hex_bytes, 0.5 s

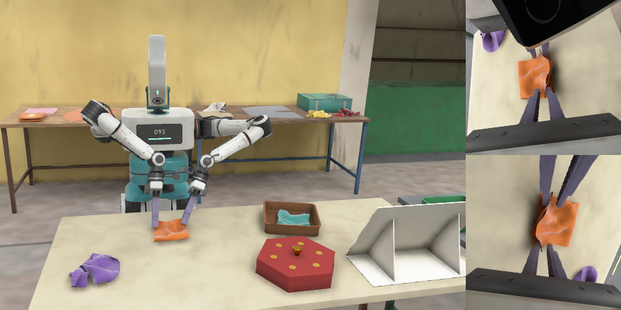R -283 778 1518, 4 90 -44, 20 -44 -88, 19. L -169 774 1542, -30 82 -48, -20 44 88, 19. Base. Camera 1606, 1 30 95, 100 -4 0

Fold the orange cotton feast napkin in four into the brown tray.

8078146F4800800800D1E8087EA6E7800800800D14800800800
